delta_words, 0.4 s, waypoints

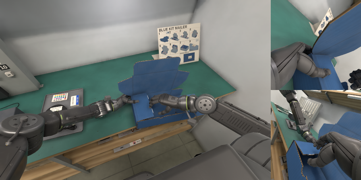R 92 484 288, -48 88 4, -77 -44 46, 38, tips 12 14 104, 18 65 105, 3 65 105, -10 65 102, -23 67 92. L 12 531 382, 99 -2 -12, -12 -25 -96, 52, tips 27 -4 104, 18 -68 105, 3 -70 106, -10 -80 102, -22 -74 92. Base. Head -20 50. Camera 1399, 0 77 64, 100 0 0

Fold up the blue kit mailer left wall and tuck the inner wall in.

R left 29 up 2 away 5 tipaway 15 ccw 13 tipright 5 open 7t500497500i500503500m500503500r500502501l500503500 L left 1 down 4 near 2 tipaway 0 close 2t486498501m500503500r500500500l500498499 B500500500
